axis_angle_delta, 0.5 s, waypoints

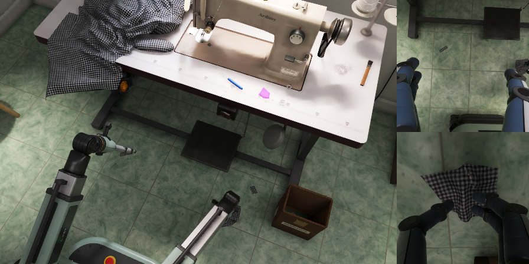R 629 -320 55, 2 0 -100, 100 6 2, 27, tips 0 -22 144, 12 22 146, -12 21 146. L 589 170 522, 47 0 -88, -1 -100 0, 126, tips 0 75 145, 12 -74 147, -12 -74 147. Camera 147 -354 1716, 45 18 -87, 38 -93 0

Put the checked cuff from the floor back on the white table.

right position: 0.2 -1.2 -3.6; rotation: -0.04 0.57 0.82 1.7; gripper: 2.8; thumb: 0.0 -0.1 0.1; index: 0.0 0.0 0.1; middle: 0.0 0.1 0.1
left position: 0.0 0.0 0.0
